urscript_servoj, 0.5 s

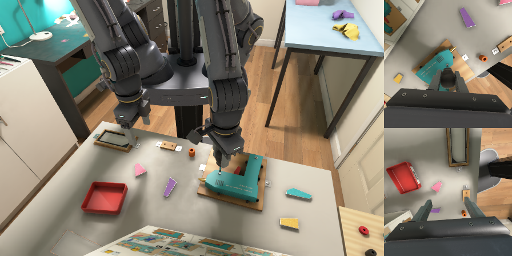R joints -10 28 0 122 -33 38 -32, 371 -160 149, 0 0 -100, -94 35 0, 80. L joints -50 61 -50 96 32 48 107, 470 75 120, -3 1 -100, -91 -41 2, 31. Torso joints 556. Base. Camera 850 -16 616, -72 2 -70, 6 100 -2
servoj([-0.1805, 0.4849, -0.0069, 2.1341, -0.5681, 0.6649, -0.5593]) # right
rq_move(69) # right
servoj([-0.8764, 1.0689, -0.8744, 1.6831, 0.5579, 0.8374, 1.8719]) # left
rq_move(183) # left
set_torso([0.556])
set_base([0.000, 0.000, 0.0000])

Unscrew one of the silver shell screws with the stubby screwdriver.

servoj([-0.1815, 0.4849, -0.0079, 2.1354, -0.5699, 0.6622, -0.5574]) # right
servoj([-0.7430, 0.9343, -0.6161, 1.7093, 0.1830, 0.7328, 0.9675]) # left
rq_move(255) # left
set_base([0.000, 0.000, -0.0001])
